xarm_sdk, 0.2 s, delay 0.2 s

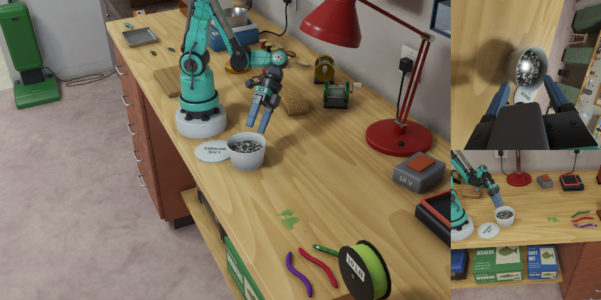R 173 -132 962, -31 -60 -74, -33 -66 67, 58. Camera 303 -1251 1632, -16 82 -55, 99 14 -7
arm.set_servo_cartesian([173.1, -131.9, 962.3, 137.7, 0.2, -26.8])
arm.set_gripper_position(645)

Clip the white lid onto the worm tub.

arm.set_servo_cartesian([168.9, -134.7, 984.9, 148.7, 4.1, -19.0])
arm.set_gripper_position(416)
